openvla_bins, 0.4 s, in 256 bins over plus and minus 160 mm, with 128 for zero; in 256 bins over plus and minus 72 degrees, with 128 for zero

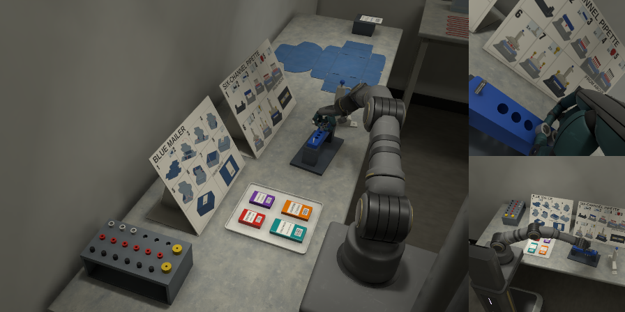R 311 -94 1539, -3 75 66, -71 -48 51, 5, tips 15 26 91, 16 50 92, 5 38 53. Base. Camera 991, 2 -78 -63

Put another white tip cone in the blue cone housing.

128 129 128 128 128 128 35 127 123 128 127 133 129 128 128 128 128 128 128
